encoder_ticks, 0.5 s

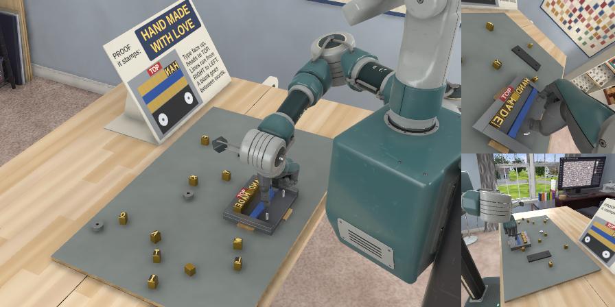R joints 85 21 -105 125 -108 116 -6, 372 -57 60, 1 -1 -100, 37 -93 1, 25, tips 15 19 124, 16 74 126, 6 43 74, -10 40 66, -22 39 59. Torso joints 752. Camera -283 707 885, 59 -57 -58, -70 -72 0
3017,2286,853,3469,824,3373,1979,25,15,19,124,16,74,126,6,43,74,-10,40,66,-22,39,59,752

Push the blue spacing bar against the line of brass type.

3100,2252,771,3452,897,3283,2034,25,15,20,124,15,74,126,6,43,74,-10,40,66,-22,39,59,752
